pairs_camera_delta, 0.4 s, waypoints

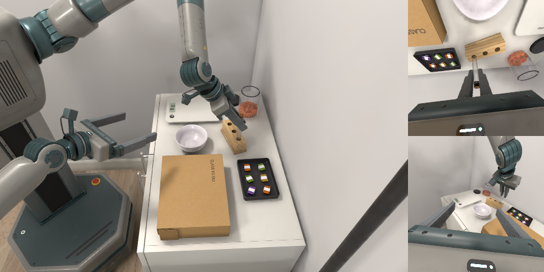R -197 -28 829, 60 -28 75, 77 46 -45, 125. L 125 -38 943, 57 53 63, -12 -71 70, 15. Camera 765, 0 -70 -71

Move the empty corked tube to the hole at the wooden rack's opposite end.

R: position x=+0 y=+0 z=+0 rotation rx=+0.0 ry=+0.0 rz=+0.1 | L: position x=+1 y=+14 z=+14 grip=-4
